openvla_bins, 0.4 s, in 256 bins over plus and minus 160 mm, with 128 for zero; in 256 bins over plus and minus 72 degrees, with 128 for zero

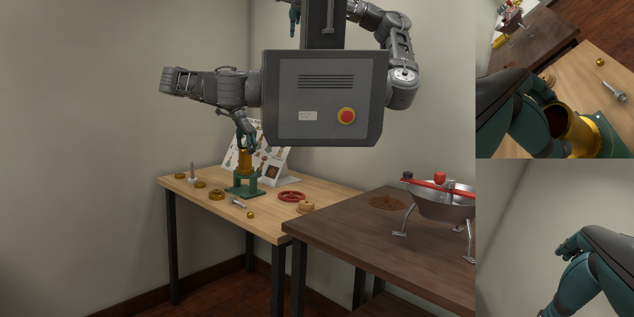R 229 -536 1558, 0 70 72, 20 -70 68, 96, tips 15 -12 123, 21 106 124, 4 106 125, -13 107 122. L 32 -36 1625, 1 97 25, -61 -20 77, 50, tips 15 -14 124, 24 -79 125, 6 -79 125, -10 -42 56. Base. Camera 564, 0 -97 -25

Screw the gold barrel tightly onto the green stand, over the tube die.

128 128 128 128 128 128 255 128 128 128 128 128 128 128 128 128 128 128 128 128 128 128 128 209 149 93 128 128 128 128 128 128 128 128 128 128 128 128 128 128 128
